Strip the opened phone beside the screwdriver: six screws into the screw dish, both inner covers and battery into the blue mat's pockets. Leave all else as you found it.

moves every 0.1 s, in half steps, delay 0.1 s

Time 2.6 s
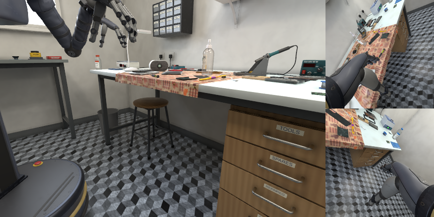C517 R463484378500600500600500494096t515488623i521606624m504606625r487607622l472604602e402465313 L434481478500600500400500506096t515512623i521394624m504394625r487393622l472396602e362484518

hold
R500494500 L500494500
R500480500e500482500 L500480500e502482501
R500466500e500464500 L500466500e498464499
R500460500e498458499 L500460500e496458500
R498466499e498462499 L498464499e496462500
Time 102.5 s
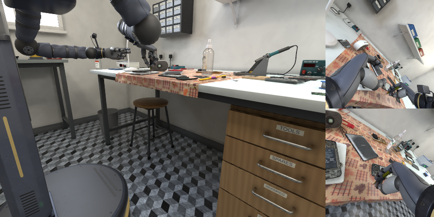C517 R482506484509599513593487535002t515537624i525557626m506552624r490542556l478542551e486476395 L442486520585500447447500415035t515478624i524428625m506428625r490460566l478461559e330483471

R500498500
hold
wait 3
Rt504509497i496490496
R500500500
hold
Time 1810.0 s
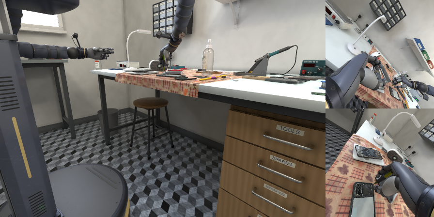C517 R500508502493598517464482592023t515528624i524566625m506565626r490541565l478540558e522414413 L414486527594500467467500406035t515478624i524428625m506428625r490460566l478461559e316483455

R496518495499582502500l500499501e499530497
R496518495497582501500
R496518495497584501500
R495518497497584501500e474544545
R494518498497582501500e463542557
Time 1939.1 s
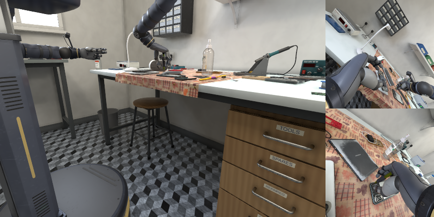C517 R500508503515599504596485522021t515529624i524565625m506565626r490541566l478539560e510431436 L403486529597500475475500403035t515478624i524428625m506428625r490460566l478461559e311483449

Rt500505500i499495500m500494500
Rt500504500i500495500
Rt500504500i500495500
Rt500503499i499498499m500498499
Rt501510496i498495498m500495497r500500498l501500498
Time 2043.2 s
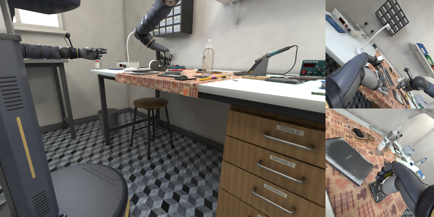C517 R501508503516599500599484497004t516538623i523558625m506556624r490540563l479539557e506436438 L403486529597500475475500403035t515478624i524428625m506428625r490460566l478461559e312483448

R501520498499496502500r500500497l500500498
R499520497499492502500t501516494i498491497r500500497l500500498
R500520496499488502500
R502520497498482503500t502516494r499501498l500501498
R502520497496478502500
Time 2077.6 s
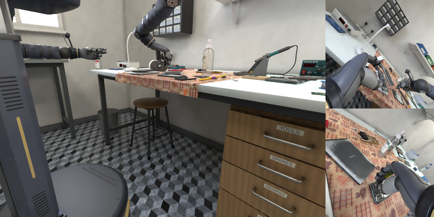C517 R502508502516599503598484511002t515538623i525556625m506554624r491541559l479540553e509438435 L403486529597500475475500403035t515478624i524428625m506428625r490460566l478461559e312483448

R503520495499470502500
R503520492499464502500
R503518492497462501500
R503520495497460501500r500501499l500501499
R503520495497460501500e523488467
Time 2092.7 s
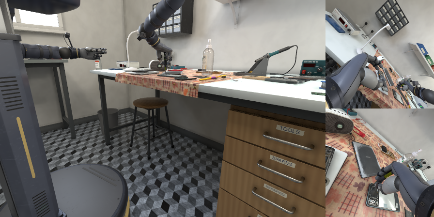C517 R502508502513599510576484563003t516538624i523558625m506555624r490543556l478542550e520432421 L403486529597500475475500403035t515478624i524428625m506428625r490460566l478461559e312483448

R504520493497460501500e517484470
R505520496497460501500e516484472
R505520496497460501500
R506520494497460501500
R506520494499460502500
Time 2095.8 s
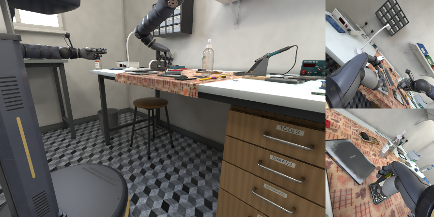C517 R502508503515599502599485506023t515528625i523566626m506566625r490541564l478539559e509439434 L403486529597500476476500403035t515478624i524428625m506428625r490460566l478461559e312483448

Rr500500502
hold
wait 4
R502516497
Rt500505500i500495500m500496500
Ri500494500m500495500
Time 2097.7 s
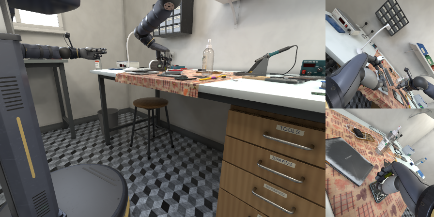C517 R502508503516599500599484497003t515538623i523557625m506556624r490540562l479539556e506440436 L403486529597500475475500403035t515478624i524428625m506428625r490460566l478461559e312483448

R502518497497488501500r500500497
R502518497499484502500r500501497l500500498
R502518497499482502500
R500518496499478502500e515494484
R502518494499472502500t502517494r500501498l500501499e519490481
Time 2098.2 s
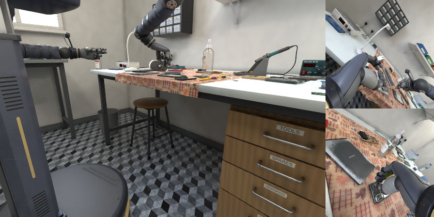C517 R502508502516599502598484510003t515538623i524557625m506556623r490541558l479540553e509439434 L403486529597500475475500403035t515478624i524428625m506428625r490460566l478461559e312483448

R502518494497468501500
R502518494497466501500
R503518495499462502500r499501499l500501499
R503518495498460503500
R503518495496460502500
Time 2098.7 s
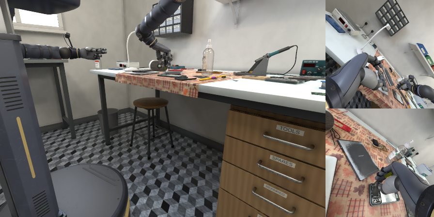C517 R502508502515599507590484541003t515538624i524557625m506556623r490542557l478541551e515436428 L403486529597500475475500403035t515478624i524428625m506428625r490460566l478461559e312483448

R503520495497460501500e522486469
R503520495497460501500e522484469
R503518495497460501500e519486470
R504518493499460502500
R504520493499460502500
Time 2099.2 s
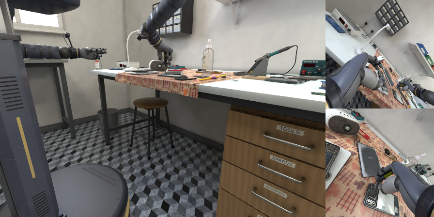C517 R502508502512599512569484571003t515538624i524557625m506556624r490543556l478542551e521431419 L403486529597500475475500403035t515478624i524428625m506428625r490460566l478461559e312483448

R503520495497460501500
R503518495497460501500
R505518496497458501500e512482477
R505520496497460501500
R505518496497462501500
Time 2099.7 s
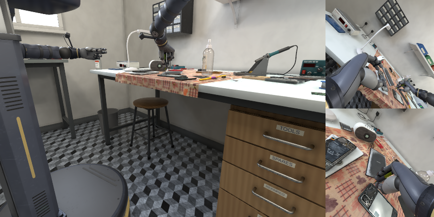C517 R502508502507599515537484591003t515538624i524557625m506556623r490543556l478542551e525426411 L403486529597500475475500403035t515478624i524428625m506428625r490460566l478461559e312483448

R505518496497464501500
R505518496497466501500
R505518496497470501500
R505520496497476501500
R503518495497480501500
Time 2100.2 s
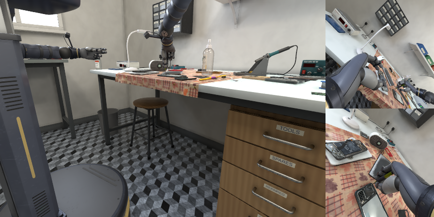C517 R503508502502599516507484598003t515538624i524557625m506556623r490543556l478542551e527421408 L403486529597500475475500403035t515478624i524428625m506428625r490460566l478461559e312483448

R502518497497484501500
R504518498497486501500
hold
hold
hold
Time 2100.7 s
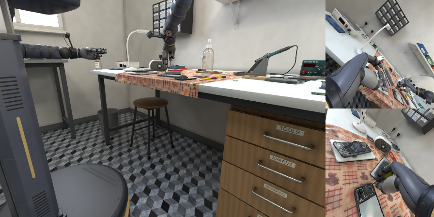C517 R503508502500599516496484599003t515538624i524557625m506556624r490543556l478542551e527418409 L403486529597500475475500403035t515478624i524428625m506428625r490460566l478461559e312483448

Rt501508497i499494498m500497498
R501516498497504501500t500499500i500499500m500499500
R499516497497520501500t500498500i500502500m500501500
R499516497497540501500t500498500i500503500m500503500e498538492
R498516496498560499500t500497500i500504500m500504500e492546505
R497516498498576499500t500493500i500507499m500508500r500499502l500499501e484550525
R496516500499584502500i499506500m500507501r500499504l500499504e476550541
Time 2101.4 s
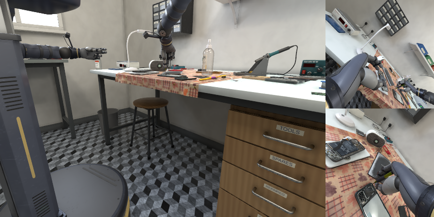C517 R503508502504599515523484596009t515535624i525561626m507559624r490543556l478542551e527423409 L403486529597500475475500403035t515478624i524428625m506428625r490460566l478461559e312483448

R494516501499586502500t500495500i499504500r500499503l500499503e467546559
R496516500498586499500i499501500m500502501r500499506l501499505e457542570
R497516501497584501500l501499504e451542573
R496516502497584501500r500499505l500500503e445542571
R496516502497582501500r500500502l500500502e440540568
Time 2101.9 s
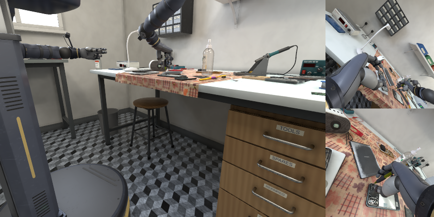C517 R502508502513599509585484550022t515529624i523566625m507566625r490541563l478540557e518434424 L403486529597500475475500403035t515478624i524428625m506428625r490460566l478461559e312483448

R496516502497570501500r500500502
R499516502497552501500
R498516499497528501500
R499516497497510501500l501499501
hold
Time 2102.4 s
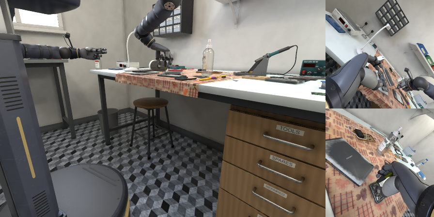C517 R502508503516599500599484498022t515529624i523566625m507566625r490540566l478540559e506440436 L403486529597500476476500403035t515478624i524428625m506428625r490460566l478461559e312483448

hold
hold
hold
hold
hold
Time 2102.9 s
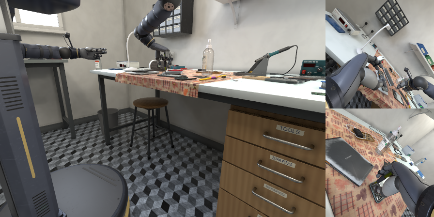C517 R502508503516599500599484497022t515529624i523566625m507566625r490540566l479539560e506441436 L403486529597500475475500403035t515478624i524428625m506428625r490460566l478461559e312483448

hold
hold
hold
hold
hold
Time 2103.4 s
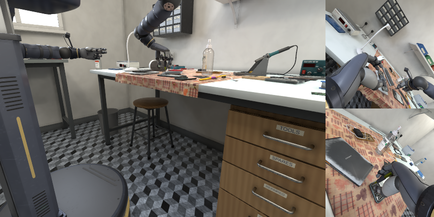C517 R502508503516599500599484497022t515529624i523566625m507566625r490540566l479539560e506441436 L403486529597500475475500403035t515478624i524428625m506428625r490460566l478461559e312483448

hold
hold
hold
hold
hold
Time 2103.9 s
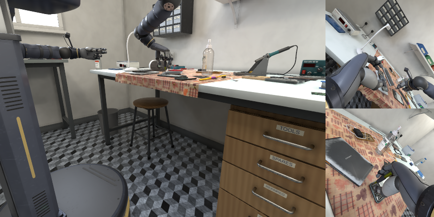C517 R502508503516599500599484497022t515529624i523566625m507566625r490540566l479539560e506441436 L403486529597500475475500403035t515478624i524428625m506428625r490460566l478461559e312483448

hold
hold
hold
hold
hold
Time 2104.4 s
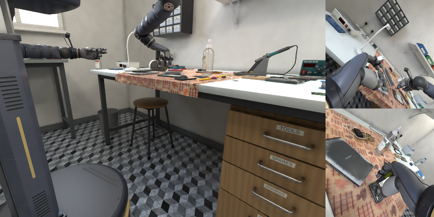C517 R502508503516599500599484497022t515529624i523566625m507566625r490540566l479539560e506441436 L403486529597500475475500403035t515478624i524428625m506428625r490460566l478461559e312483448

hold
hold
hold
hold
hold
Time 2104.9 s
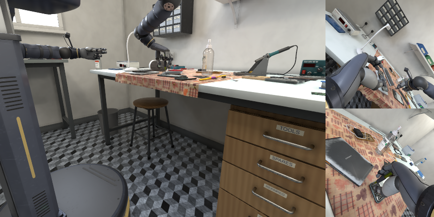C517 R502508503516599500599484497022t515529624i523566625m507566625r490540566l479539560e506441436 L403486529597500475475500403035t515478624i524428625m506428625r490460566l478461559e312483448

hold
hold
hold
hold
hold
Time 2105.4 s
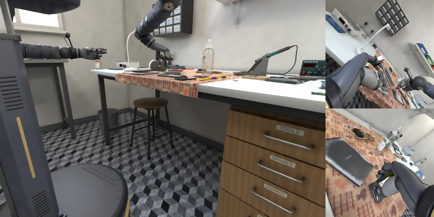C517 R502508503516599500599484497022t515529624i523566625m507566625r490540566l479539560e506441436 L403486529597500475475500403035t515478624i524428625m506428625r490460566l478461559e312483448

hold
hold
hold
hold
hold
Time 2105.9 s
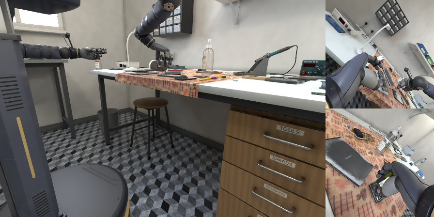C517 R502508503516599500599484497022t515529624i523566625m507566625r490540566l479539560e506441436 L403486529597500475475500403035t515478624i524428625m506428625r490460566l478461559e312483448

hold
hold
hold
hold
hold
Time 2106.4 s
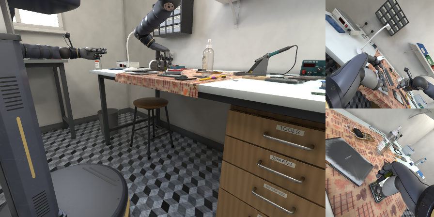C517 R502508503516599500599484497022t515529624i523566625m507566625r490540566l479539560e506441436 L403486529597500475475500403035t515478624i524428625m506428625r490460566l478461559e312483448

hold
Rt500503500i500497500m500497500
Ri500496500m500496500
Rt500503500i500496500m500496500
Rt500503500i500496500m500496500
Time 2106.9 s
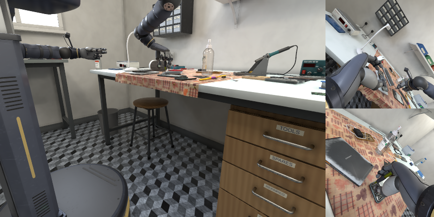C517 R502508503516599500599484497018t515530624i523564625m507563625r490540566l479539560e506441436 L403486529597500475475500403035t515478624i524428625m506428625r490460566l478461559e312483448

Ri500496500m500496500
Rt500503500i500496500m500496500
Rt500503500i500496500m500496500
Ri500501500
Rt500503501i500501500m499500500
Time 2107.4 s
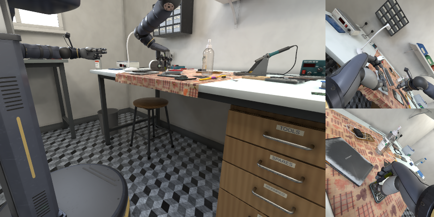C517 R502508503516599500599484497009t515534624i524559626m507558625r490540566l479539560e506441436 L403486529597500475475500403035t515478624i524428625m506428625r490460566l478461559e312483448

Rt500501499i500497499m500499499
Rt500508497i499493498m500495498r500500498l500501498
Rt501515494i498490497m500491496r500500497l501500497
Rt502517494i498490497m499491496l501500497
Rr500500497l501500497
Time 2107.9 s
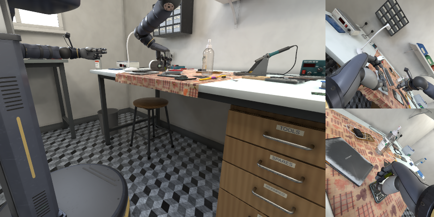C517 R502508503516599500599484497005t515537623i524558625m507556625r490540565l479539558e506441436 L403486529597500475475500403035t515478624i524428625m506428625r490460566l478461559e312483448

R501518498t502517494i498490497r500500497
R501518498499494502500i498489496l500500498
R500518496499490502500r500500497l500500498
R502518497499484502500
R502518497499480502500r500501497l500501498
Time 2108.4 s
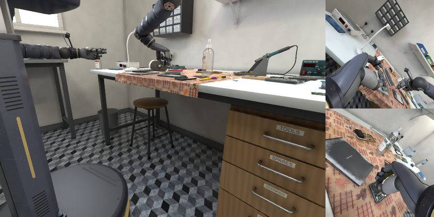C517 R502508503516599501599484501002t516538623i524557625m506554624r490540561l479539554e507440435 L403486529597500475475500403035t515478624i524428625m506428625r490460566l478461559e312483448

R502518494497476501500
R502518494497474501500e518492483
R503518495499470502500m500494498r500501498l500501499e521490478
R503518495499464502500e525488473
R503518495497462501500e524490470
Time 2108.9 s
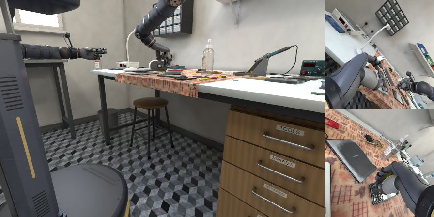C517 R502508502516599504596484524002t516538623i524557625m506554624r490541558l478540552e512438431 L403486529597500475475500403035t515478624i524428625m506428625r490460566l478461559e312483448

R503518495497460501500e523492467
R503518495497460501500t501516494m500495498r500501499l500501499e524490466
R503518495497460501500e522488469
R503518495496460502500t500515494m500496498
R503518495498460503500t500514495
